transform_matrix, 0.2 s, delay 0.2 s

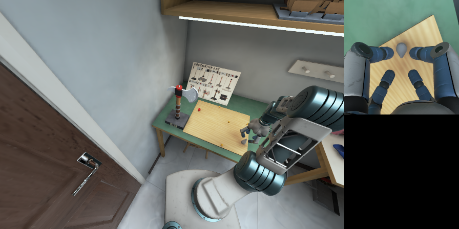R 392 -347 98, 0 0 -100, 20 98 0, 46, tips 0 -33 158, 33 0 157, 0 32 157, -32 0 157. Base. Camera 16 163 773, 64 0 -77, 0 -100 0
matrix: -0.980 0.199 0.000 0.392 0.199 0.980 0.001 -0.347 0.000 0.001 -1.000 0.098; gripper: 0.046; thumb: 0.000 -0.033 0.158; index: 0.033 0.000 0.157; middle: 0.000 0.032 0.157; ring: -0.032 0.000 0.157
base: 0.000 0.000 0.000

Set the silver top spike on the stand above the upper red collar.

matrix: -0.980 0.198 -0.002 0.391 0.198 0.980 -0.006 -0.348 0.001 -0.006 -1.000 0.048; index: 0.033 0.000 0.158; middle: 0.000 0.032 0.158; ring: -0.033 0.000 0.157
